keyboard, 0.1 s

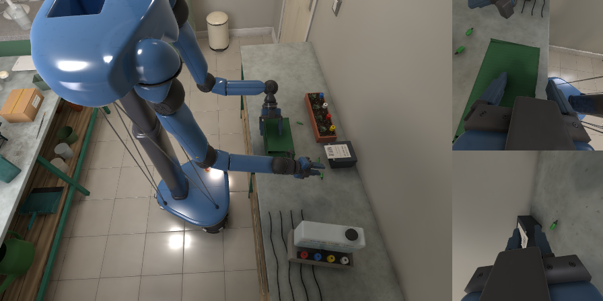R 393 1042 520, 92 38 9, -33 88 -35, 30. L 188 1039 732, 2 69 -72, -100 1 -2, 84. Base. Camera 1161, -3 85 52, 100 4 0

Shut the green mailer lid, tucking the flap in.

R> d7 w12 i4 q2 L> f3 x1
